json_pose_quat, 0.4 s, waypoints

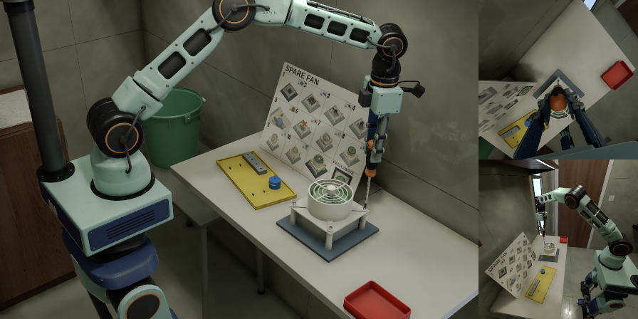R 573 -286 258, 0 0 -100, -49 -87 0, 31. Base. Camera -381 -992 955, 51 67 -54, 80 -61 0
{"arm": {"position": [0.573, -0.286, 0.258], "rotation": [0.000, -0.968, 0.252, 0.001], "gripper": 0.031}, "base": [0.000, 0.000, 0.000]}

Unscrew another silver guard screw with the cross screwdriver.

{"arm": {"position": [0.573, -0.287, 0.251], "rotation": [-0.002, -1.000, -0.016, 0.002], "gripper": 0.000}}
